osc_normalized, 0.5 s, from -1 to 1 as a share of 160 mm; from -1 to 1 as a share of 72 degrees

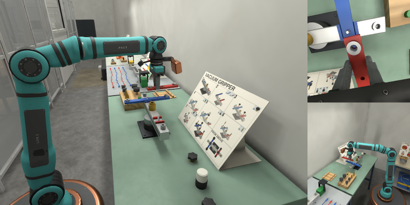R 688 -77 183, 0 1 -100, 36 93 0, 29. Camera 89 -813 513, 56 72 -41, 78 -62 -2

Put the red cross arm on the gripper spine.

[-0.516, -0.514, -0.001, 0.001, -0.003, -0.022, 0.99]
